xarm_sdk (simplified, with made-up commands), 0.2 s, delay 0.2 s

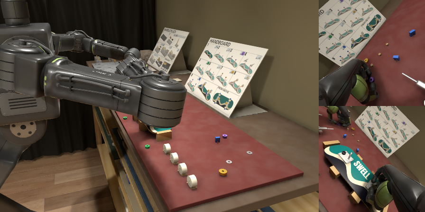R 405 -56 51, 0 0 -100, 95 30 0, 6, tips 18 31 106, 18 61 108, 6 44 67, -10 41 60, -21 40 54. L 519 290 7, 0 -1 -100, -92 39 0, 13, tips 17 -27 106, 18 -66 107, 6 -43 75, -10 -40 66, -21 -39 60. Base. Camera 136 -851 425, 31 88 -36, 94 -34 -1
right.set_servo_cartesian([404.6, -55.5, 50.7, -179.7, -0.1, 107.6])
right.set_gripper_position(55)
right.move_thumb(17.5, 31.5, 106.3)
right.move_index(18.5, 60.9, 108.4)
right.move_middle(6.3, 44.4, 67.2)
right.move_ring(-10.0, 41.0, 59.7)
right.move_little(-21.1, 39.9, 54.4)
left.set_servo_cartesian([519.3, 289.7, 7.2, -179.8, -0.3, -112.7])
left.set_gripper_position(112)
left.move_thumb(17.3, -27.2, 106.1)
left.move_index(17.6, -66.4, 107.1)
left.move_middle(6.4, -43.1, 74.8)
left.move_ring(-10.0, -40.0, 66.2)
left.move_little(-21.5, -39.0, 59.5)
base.move(0.0, 0.0, 0.0)

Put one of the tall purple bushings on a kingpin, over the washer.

right.set_servo_cartesian([404.7, -55.3, 51.2, -179.7, -0.1, 107.5])
right.set_gripper_position(103)
right.move_thumb(17.5, 27.8, 106.3)
right.move_index(17.5, 65.5, 107.3)
right.move_middle(6.3, 43.7, 73.5)
right.move_ring(-10.0, 40.0, 64.4)
right.move_little(-21.2, 38.9, 57.8)
left.set_servo_cartesian([518.3, 290.0, 5.5, -180.1, -0.2, -112.8])
left.set_gripper_position(117)
left.move_thumb(17.2, -26.8, 106.3)
left.move_index(17.4, -66.9, 107.5)
left.move_middle(6.4, -43.1, 74.9)
left.move_ring(-10.0, -40.5, 66.2)
left.move_little(-20.9, -39.1, 59.5)
base.move(0.1, 0.0, 0.0)
